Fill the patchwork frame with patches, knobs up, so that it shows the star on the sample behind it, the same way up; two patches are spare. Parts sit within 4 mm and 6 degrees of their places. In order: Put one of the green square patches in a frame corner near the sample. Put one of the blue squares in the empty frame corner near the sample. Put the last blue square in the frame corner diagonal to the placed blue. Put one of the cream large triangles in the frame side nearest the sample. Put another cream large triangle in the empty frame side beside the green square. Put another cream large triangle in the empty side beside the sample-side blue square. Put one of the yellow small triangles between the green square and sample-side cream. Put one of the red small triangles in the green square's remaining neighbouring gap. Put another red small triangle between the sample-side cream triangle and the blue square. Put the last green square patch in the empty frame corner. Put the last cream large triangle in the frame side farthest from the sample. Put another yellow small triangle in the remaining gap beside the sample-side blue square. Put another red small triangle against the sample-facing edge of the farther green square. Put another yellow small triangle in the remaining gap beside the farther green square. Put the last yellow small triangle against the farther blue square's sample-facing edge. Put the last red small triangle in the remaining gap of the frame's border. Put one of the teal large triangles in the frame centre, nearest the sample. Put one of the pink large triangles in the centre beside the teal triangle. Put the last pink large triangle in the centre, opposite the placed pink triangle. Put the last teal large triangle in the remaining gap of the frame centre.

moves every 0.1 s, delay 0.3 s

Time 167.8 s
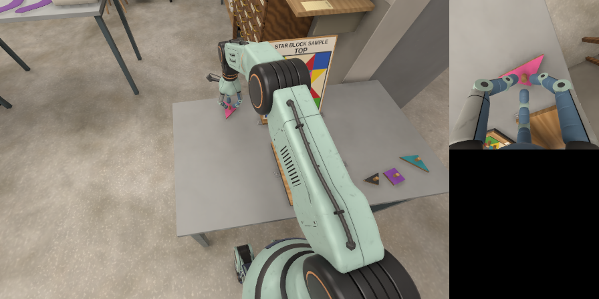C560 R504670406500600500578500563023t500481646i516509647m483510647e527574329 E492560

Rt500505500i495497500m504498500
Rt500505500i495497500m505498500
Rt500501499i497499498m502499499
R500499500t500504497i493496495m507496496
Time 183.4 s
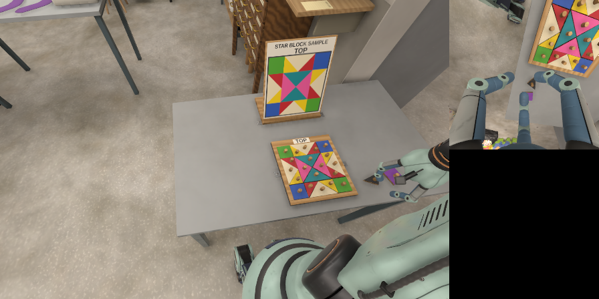C560 R619634299500600501511499599040t500472647i525514646m476514646e568508267 E492560

hold
hold
hold
hold
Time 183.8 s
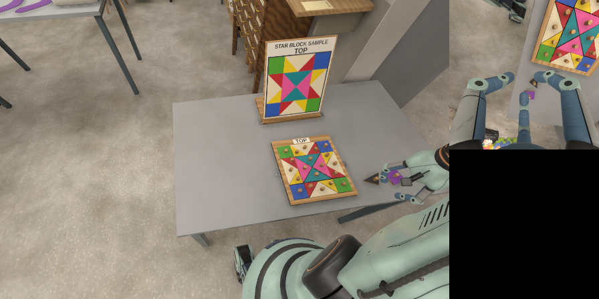C560 R620633298500600501511499599040t500472647i525514646m476514646e569508266 E492560

hold
hold
hold
hold
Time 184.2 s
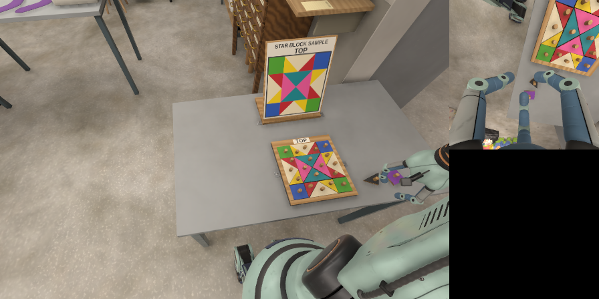C560 R620633298500600500511500599040t500472647i525514646m476514646e569508266 E492560

hold
hold
hold
hold
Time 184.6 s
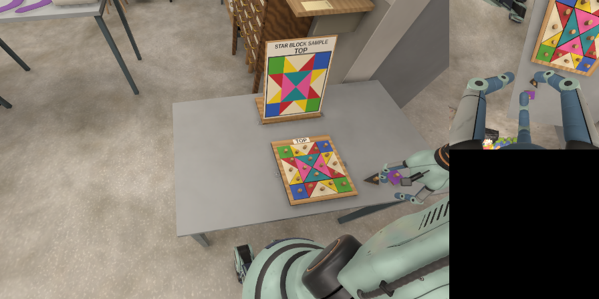C560 R620633298500600500511500599040t500472647i525514646m476514646e569508266 E492560

done
